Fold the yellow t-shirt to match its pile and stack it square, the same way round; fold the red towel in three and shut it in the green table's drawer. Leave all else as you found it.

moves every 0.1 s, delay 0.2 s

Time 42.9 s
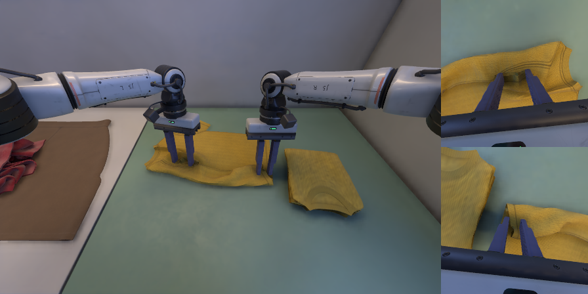C545 R535612334500596473400500500024e581527296 L470612346500598482405506531049e420534304 E503545

R500500514504500500500 L502500518504502500496
R500497515506500500500 L501497516506502500500
R499494516509500500504 L500493516509502500490e495491498
R499490517510500500500 L499488515510502500490e492486497
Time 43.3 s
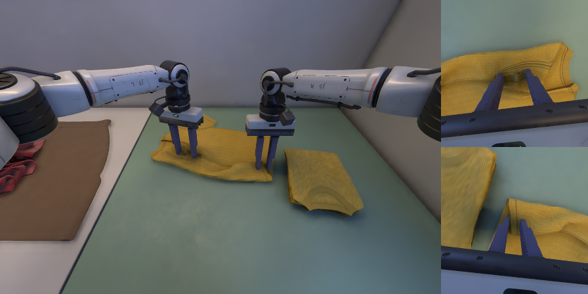C545 R535612339500597477400500500024e580528296 L471612354500599486406505533049e424534304 E503545

R499487518510500500506 L499484514510501500500
R498484518510500500500 L499482514509501500500
R498484517510500500500 L500482512508501500500
R499491511506500500500 L501488507505501500500
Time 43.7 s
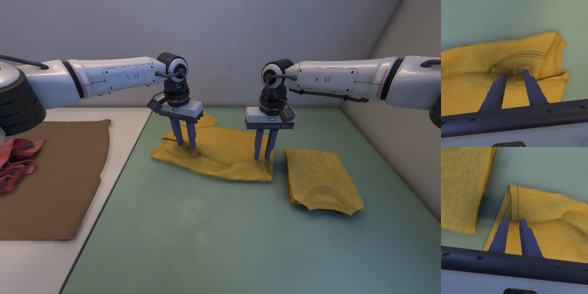C545 R535607346500600491400500500025e581524296 L471607360500600501407500536039e422529304 E503545

hold
hold
hold
hold
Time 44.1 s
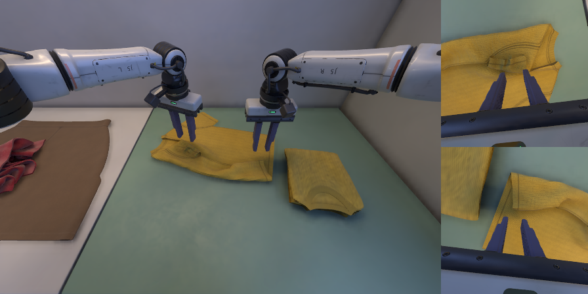C545 R534603351500600500400500500030e582521295 L471602364500600509407497538039e420526303 E503545

hold
R500500499500504500500 L499500498501496498500
R500500498500508500500 L498500497501493496500
R499499497500510500500 L498500496501491496500
R500500497499511500500 L499500496501490496497
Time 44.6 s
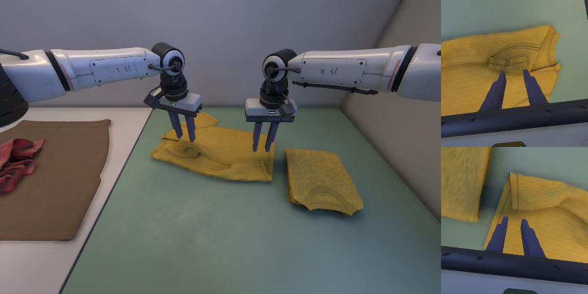C545 R534603351500600500400500506030e582521295 L470602363502600509405499532039e418526302 E503545

R500500496499513499500 L499500495502490495500
R500500496499513499500e498494499 L498500495502489494500
R499500496499514500500 L497500495501487494500
R499500497499515500503 L498499495501487494500
